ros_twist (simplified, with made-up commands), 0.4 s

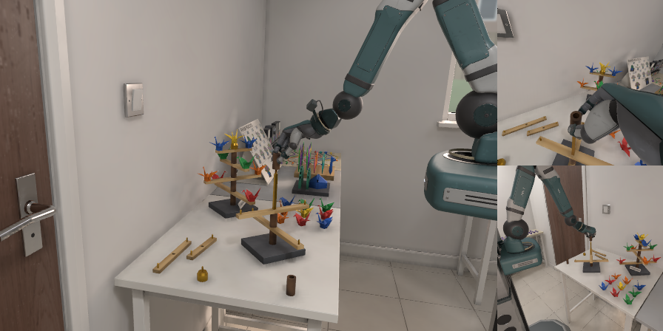R 539 50 282, 36 47 -81, 81 -59 1, 7, tips 15 31 124, 15 62 125, 7 45 63. Base. Camera 108 1005 506, 47 -85 -23, -87 -49 3

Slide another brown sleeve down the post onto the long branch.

twist: {linear: {x: 0.001, y: 0.000, z: -0.044}, angular: {x: 0.00, y: 0.00, z: 0.00}}
gripper: {position: 0.000}
thumb: {thumb_x: 0.000, thumb_y: 0.000, thumb_z: 0.000}
index: {index_x: 0.000, index_y: 0.000, index_z: 0.000}
middle: {middle_x: 0.000, middle_y: 0.000, middle_z: 0.000}
cmd_vel: {linear: {x: 0.000, y: 0.000}, angular: {z: 0.000}}
